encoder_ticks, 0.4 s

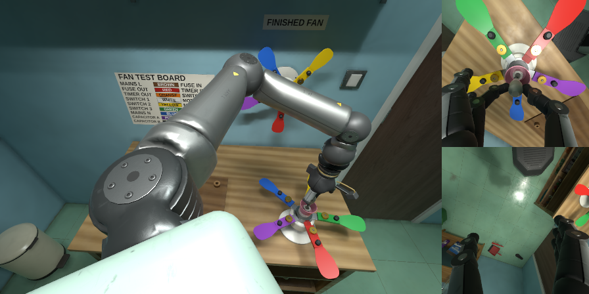R joints -37 144 47 102 -75 38 54, 522 -270 459, 0 0 -100, 0 100 0, 126, tips 0 -75 145, 23 74 147, 0 74 147, -23 74 147. L joints 100 45 -114 100 -71 1 155, 541 273 207, 5 1 -100, -98 -19 -5, 19, tips 0 20 144, 23 -78 145, 0 -17 146, -23 -78 145. Torso joints 876. Base. Head 64 42. Camera 93 75 789, 32 66 -67, 90 -44 0
1625,3683,2579,3206,1193,2478,2668,126,0,-75,145,23,74,147,0,74,147,-23,74,147,3181,2563,753,3189,1241,2054,3814,19,0,20,144,23,-78,145,0,-17,146,-23,-78,145,876,0,0,2048,2774,2530

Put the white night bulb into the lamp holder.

1625,3683,2579,3206,1193,2478,2668,126,0,-75,145,23,74,147,0,74,147,-23,74,147,3177,2565,753,3190,1243,2051,3813,4,0,10,141,23,-79,145,0,-2,141,-23,-79,145,876,0,0,2048,2774,2530
